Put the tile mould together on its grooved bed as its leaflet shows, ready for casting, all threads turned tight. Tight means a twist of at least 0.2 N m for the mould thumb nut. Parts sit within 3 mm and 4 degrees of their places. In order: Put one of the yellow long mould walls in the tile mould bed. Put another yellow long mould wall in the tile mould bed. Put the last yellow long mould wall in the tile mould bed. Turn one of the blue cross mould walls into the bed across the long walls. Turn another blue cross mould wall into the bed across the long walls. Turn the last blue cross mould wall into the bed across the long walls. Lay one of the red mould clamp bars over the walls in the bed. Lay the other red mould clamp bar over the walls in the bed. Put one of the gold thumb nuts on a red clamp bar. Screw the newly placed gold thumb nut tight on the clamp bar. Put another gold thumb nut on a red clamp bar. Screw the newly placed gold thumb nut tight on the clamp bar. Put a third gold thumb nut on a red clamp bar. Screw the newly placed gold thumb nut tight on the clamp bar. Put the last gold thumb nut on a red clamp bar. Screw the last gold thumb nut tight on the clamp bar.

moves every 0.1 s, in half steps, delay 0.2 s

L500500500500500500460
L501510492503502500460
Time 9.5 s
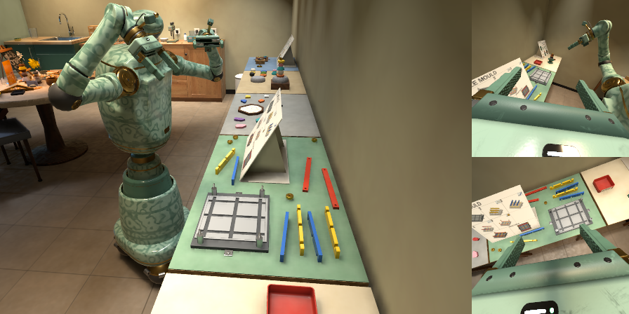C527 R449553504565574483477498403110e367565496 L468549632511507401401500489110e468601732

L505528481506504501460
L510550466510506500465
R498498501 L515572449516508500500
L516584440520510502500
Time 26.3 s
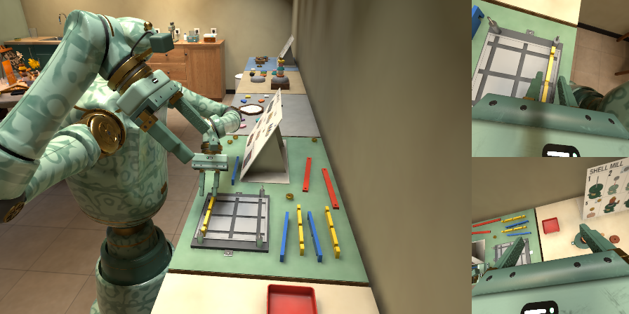C527 R485553373567574490488498401110e404565356 L476637462492579439401499512031e493610565

B500491500
B500481500
L499500496 B501472501
B501465501
B501459500
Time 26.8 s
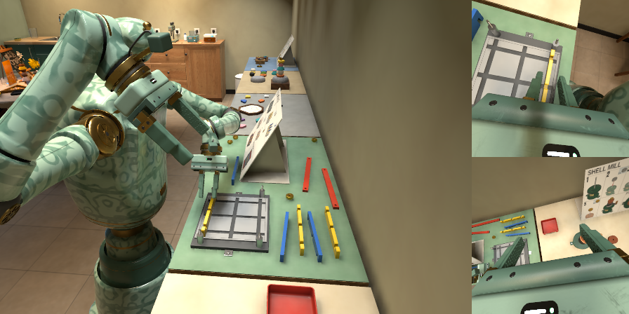C527 R484552369567574490487497401110e403565352 L475637459492579439401499512031e492610561

B501455500
B501453501
B501453501
B501455501
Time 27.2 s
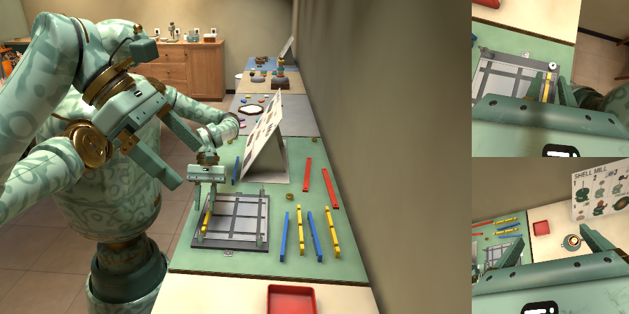C527 R483553351567574490488498401110e402565334 L474637441492579439401499512031e491610544

B501460501
B501466500
B500474500
B500483500
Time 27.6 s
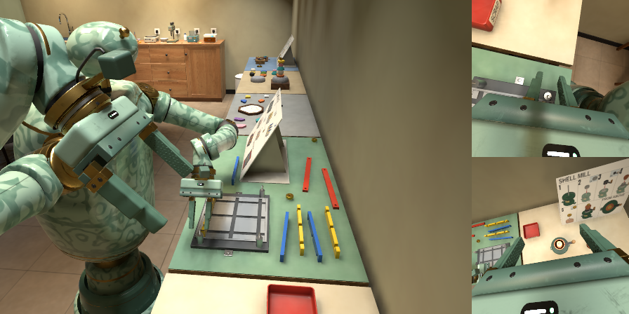C527 R482553332567574490488498401110e401565315 L472637421492579439401499511031e489610524

hold
hold
hold
hold
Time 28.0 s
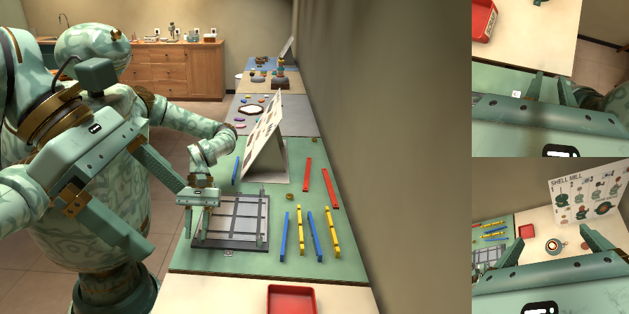C527 R481553324567574490488498401110e400565307 L471637413492579439401499511031e488610517

hold
hold
hold
hold
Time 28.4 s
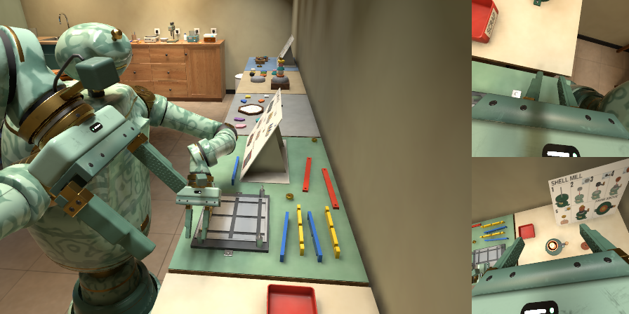C527 R481553324567574490488498401110e400565307 L472637414492579439401499511031e488610517

hold
L518500505499500498500
L539502512499500496500
L566504521500500493500
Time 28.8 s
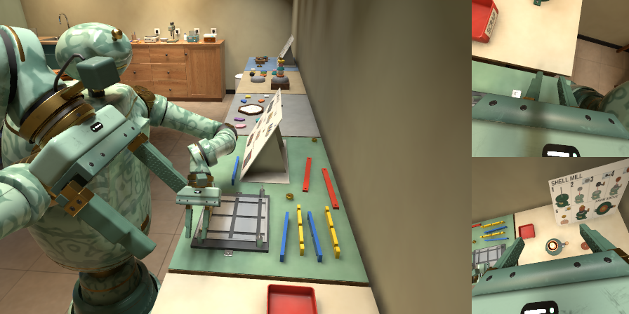C527 R481553324567574490488498401110e400565307 L472637414492579439401499511031e488610517

L586506525499500491500
L595506528498500489500
L599506531500498488500
L602506531498498487500
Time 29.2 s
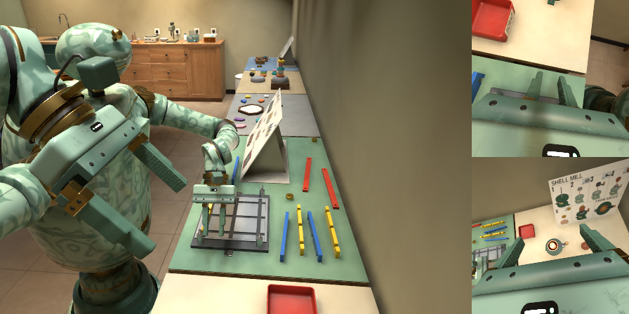C527 R481553324567574490488498401110e400565307 L485638418496579439401504511031e488607523

L602506531498500487500
L601506530500500486500
L601506530499498484500
L601506530497498485500
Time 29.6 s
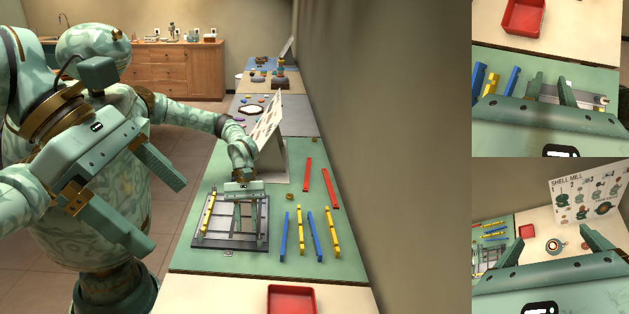C527 R481553324567574490488498401110e400565307 L508640424503578438401513511031e488605528

L601506530498498487500
L601506530498498487500
L601506530500498486500
L601506530500498486500
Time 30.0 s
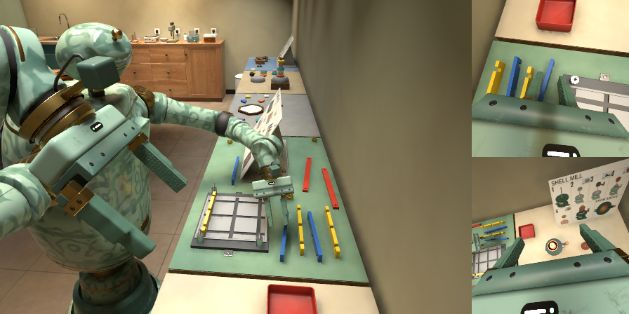C527 R481553324567574490488498401110e400565307 L530641431512577437403523510031e488603529

L600506528498500487500
L595506528500500488500
L586506525498498489500
L564504518499498491500
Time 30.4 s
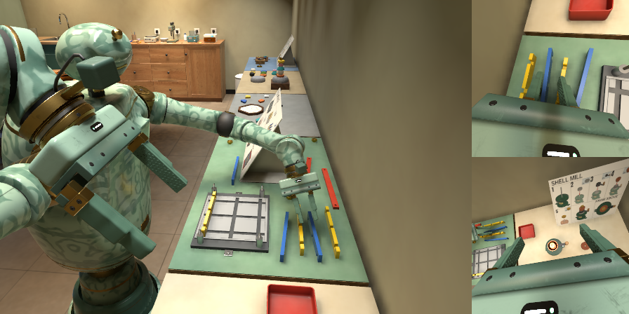C527 R481553324567574490488498401110e400565307 L553643437520574436406533510031e491601523

L541502511
L519500504
L506500501
hold
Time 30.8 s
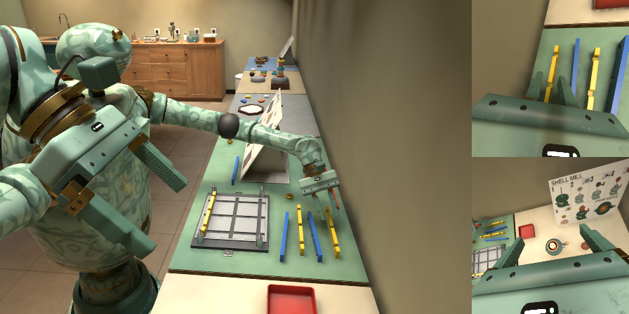C527 R481553324567574490488498401110e400565307 L568644442524573436408538509031e493599515

hold
hold
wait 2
L503512501499502498500
L506526501
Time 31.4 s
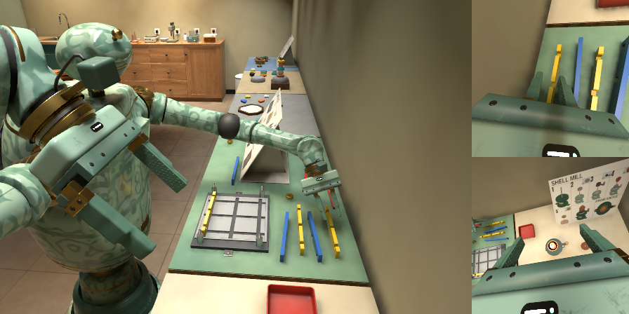C527 R481553324567574490488498401110e400565307 L569644442525573436408539509031e493599514

L504536499
L502538499
L501534502
L498526501
